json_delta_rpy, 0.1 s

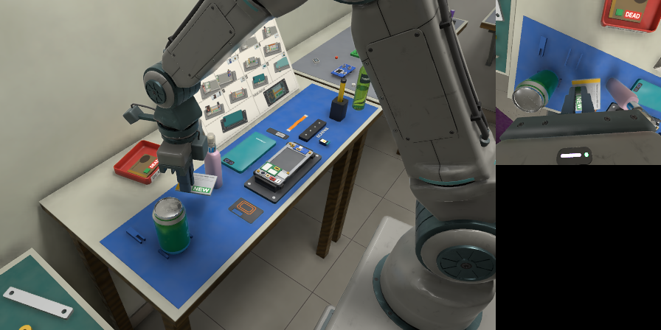R 516 45 830, 0 0 -100, 37 -93 0, 10. Base. Camera 120 431 1359, 41 -62 -67, -84 -55 0

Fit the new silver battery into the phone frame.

{"arm": {"position": {"x": -19.9, "y": -6.0, "z": 0.0}, "rotation": {"roll": -0.1, "pitch": -0.1, "yaw": 5.0}, "grip": 0.00}}
